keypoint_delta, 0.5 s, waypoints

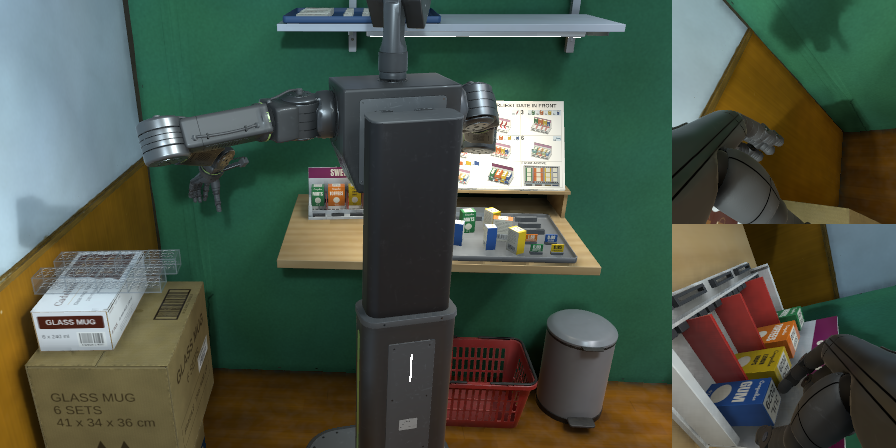R 119 706 1985, -11 86 50, -99 -11 -4, 21, tips 13 17 104, 13 62 105, 5 38 53, -8 34 48, -19 35 44. L -353 621 1573, 0 100 0, 60 0 -80, 81, tips 13 10 103, 18 -89 104, 3 -90 105, -11 -90 102, -24 -88 86. Base. Camera 802, 0 40 92, 100 0 0

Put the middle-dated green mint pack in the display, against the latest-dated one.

R601482328466500498479504476t500500500i500499500m500499509r500500505l502497504 L501500500499500499499499499 B500500500
